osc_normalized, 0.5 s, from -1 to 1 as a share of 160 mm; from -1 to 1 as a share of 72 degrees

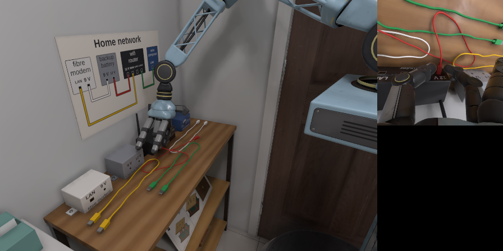R 664 264 51, -8 23 -97, -40 88 24, 16, tips 0 -21 175, 30 122 160, 0 19 178, -30 125 156. Camera 55 731 483, 63 -65 -43, -72 -69 -2

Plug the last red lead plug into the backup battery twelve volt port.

[-0.086, -0.088, 0.117, 0.000, 0.000, 0.000, 0.76, 0.000, 0.000, 0.000, 0.000, 0.003, -0.007, 0.000, 0.007, 0.003, 0.000, 0.000, 0.000]
